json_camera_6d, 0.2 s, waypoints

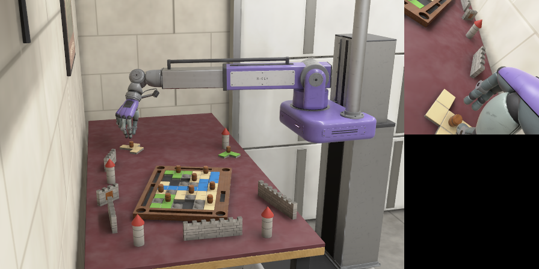R -287 -5 1934, 0 95 32, -34 30 -89, 29, tips 15 25 122, 24 70 123, 6 70 123, -9 32 78, -18 33 70. Base. Camera 672, -1 -95 -32
{"arm": {"position": [-0.287, -0.005, 1.934], "rotation": [0.939, 0.107, -0.326, -0.343, 0.297, -0.891], "gripper": 0.029, "thumb": [0.015, 0.025, 0.122], "index": [0.024, 0.070, 0.123], "middle": [0.006, 0.070, 0.123], "ring": [-0.009, 0.032, 0.078], "little": [-0.018, 0.033, 0.070]}, "base": [0.000, 0.000, 0.000]}

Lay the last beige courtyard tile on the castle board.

{"arm": {"position": [-0.287, 0.028, 1.945], "rotation": [0.937, 0.107, -0.334, -0.351, 0.292, -0.890], "gripper": 0.022, "thumb": [0.015, 0.029, 0.122], "index": [0.024, 0.063, 0.123], "middle": [0.006, 0.065, 0.123], "ring": [-0.009, 0.032, 0.077], "little": [-0.018, 0.033, 0.071]}, "base": [0.000, 0.001, 0.000]}
